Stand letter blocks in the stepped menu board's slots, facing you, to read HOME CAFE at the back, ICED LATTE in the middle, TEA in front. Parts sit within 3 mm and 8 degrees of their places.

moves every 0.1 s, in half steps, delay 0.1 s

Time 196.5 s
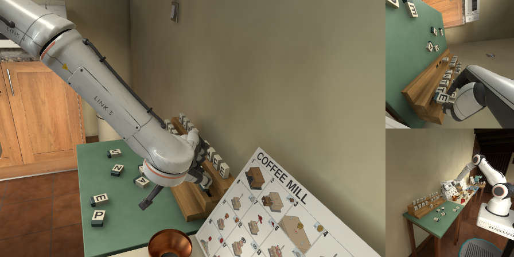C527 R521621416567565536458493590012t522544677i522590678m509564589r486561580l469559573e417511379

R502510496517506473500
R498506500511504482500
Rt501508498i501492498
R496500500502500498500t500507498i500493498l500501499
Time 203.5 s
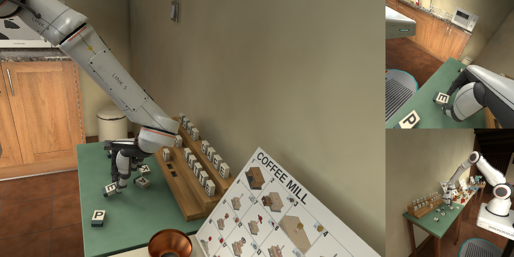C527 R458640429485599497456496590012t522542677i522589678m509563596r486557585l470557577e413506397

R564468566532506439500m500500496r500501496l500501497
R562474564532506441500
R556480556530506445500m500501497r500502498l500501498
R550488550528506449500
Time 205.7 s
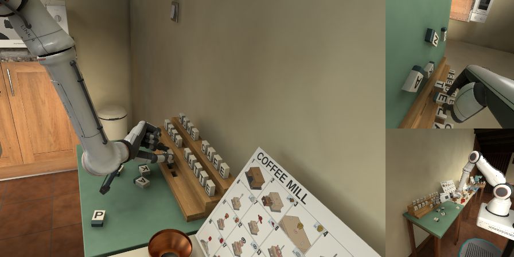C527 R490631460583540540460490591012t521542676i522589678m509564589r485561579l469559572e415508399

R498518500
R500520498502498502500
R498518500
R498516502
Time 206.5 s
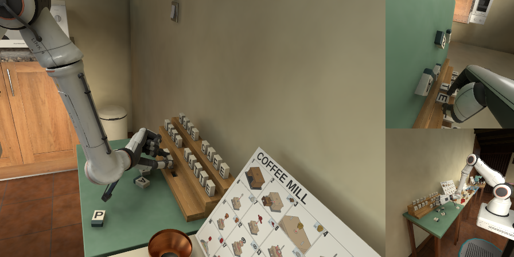C527 R490637460581540542459489590012t521542676i522589678m509564589r485561579l469559572e419513399

hold
hold
R500498498
hold
hold
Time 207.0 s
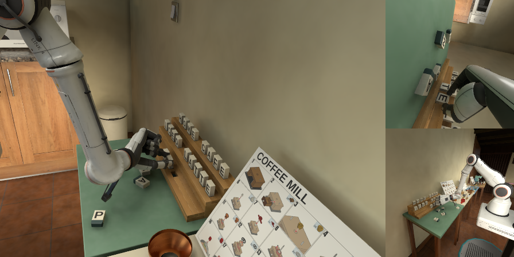C527 R491637460581540542459489590012t521542676i522589678m509564589r485561579l469559572e419513399

hold
Rt500504499i501495499
R500500498t501500500i500499500
Rt500499500i500501500
R498500496t500498500i500502500
R496498494t500498500i500502500
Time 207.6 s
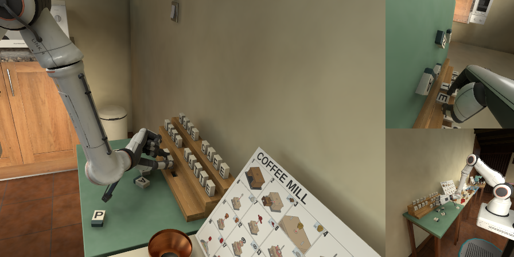C527 R491637460581540542459489590014t521541676i522590679m509564589r485561579l469559572e420513399

R494498492t500497500i500502500
R486494489i500503500
R476490487500500502500t500499500
R471484485500504510500i499503499m500500503r500499502l500499502
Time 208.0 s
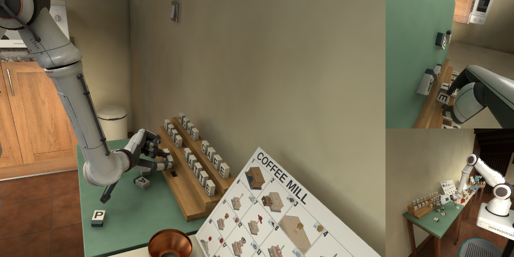C527 R489637458581540542459489590018t521538676i522593679m509564589r485561579l469559572e419513398

R473478481501510522500m500500506r500497509l501497508
R477478479503516538500t500499501m500496508r501498506l500498505
R485482479504522550500m500499510r501496506l502497505
R489484478504526560500i500499500m500501506r500497505l501498504
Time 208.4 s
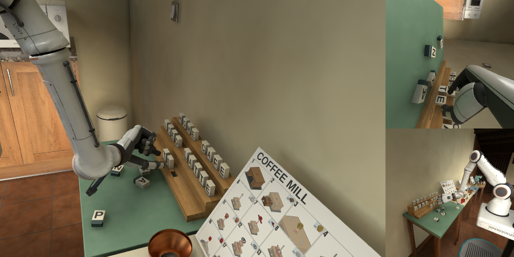C527 R483634454576553537468481593020t521538676i521596678m509562595r486558586l469557578e413505397

R491486472503528568500m500501506
R495488470505528568500
R497492470506528564500m500500503r500501502l501500502
R499496472504526560500m499501503r500501502l501500502
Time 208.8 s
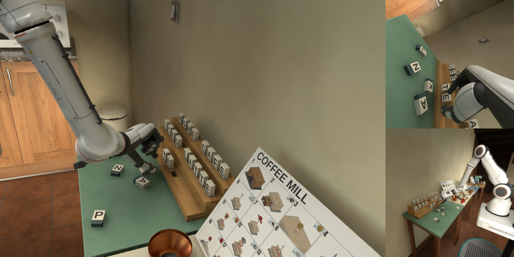C527 R480633448549583527499469595020t521537677i521596678m509561603r486555591l470555582e404498395

R503498474504526558500r500501502
R503502476504526556500r500501502l500501502
R503506478502524556500l500501501
R505508480504524556500
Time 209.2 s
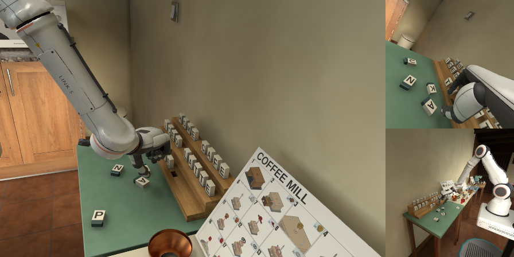C527 R479634442514596525531472591021t521537677i521596678m509562605r486557593l470555584e405498393

R507510484504524554500
R506510488502522548500
R504508492502518540500
R502506496501514528500i501499500
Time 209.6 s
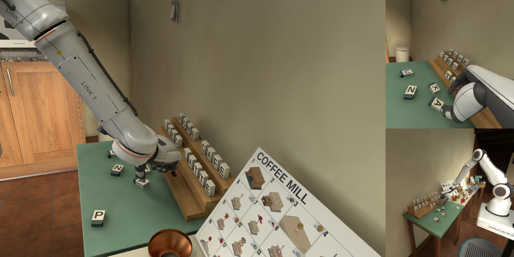C527 R478637439479594528554487583021t521537677i521596678m509562605r486557594l470556585e411504391

R502506498501510520500
hold
R498500500500502502500
hold
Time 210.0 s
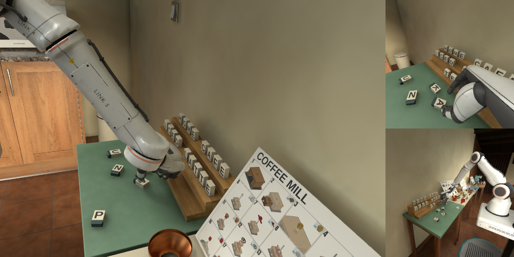C527 R478638439466589531562496579021t521537677i522596678m508562605r486557594l470556585e415508390

R498498500
R500500500
R494516504
R490532508
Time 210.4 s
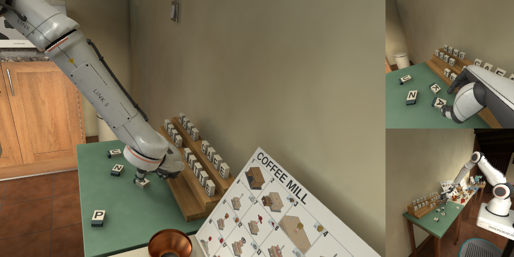C527 R478638439466589531562496578021t521537677i522596678m508562606r486557594l470556585e415508391

R490536506
R496532500
R498524498
R498516500
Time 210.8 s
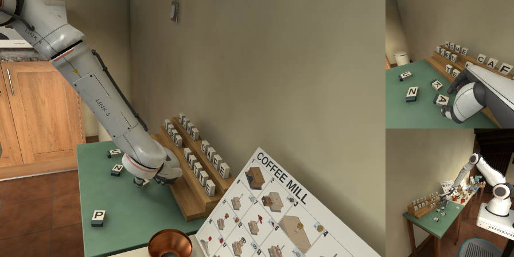C527 R477645440466589531562496579020t521537677i522596678m508562606r486557594l470556585e418511391

R498508500
Ri499500500
hold
hold
Rt500506499i499496500
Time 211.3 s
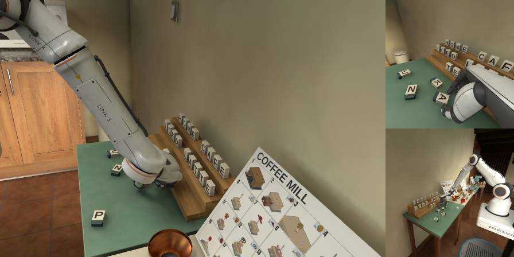C527 R477648440466589531562496578020t521537677i522596678m508562606r486557594l470556585e419513391

Rt500506500i500496500
Rt500506500i500495500
Rt500504500i501495500
Rt500505500i501495500
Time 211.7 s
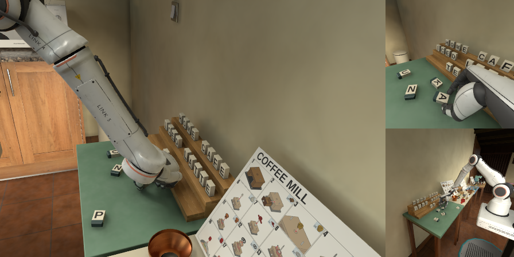C527 R477648440466589531562496578013t522543677i522593678m508562606r486557594l470556585e419513391

Rt500502499i500498499
Rt500506498i500495498m500500498r500500498l500500498
Rt500509497i500491497m500499495r500500496l501500496
R500492500500498496500t501510497r500500496
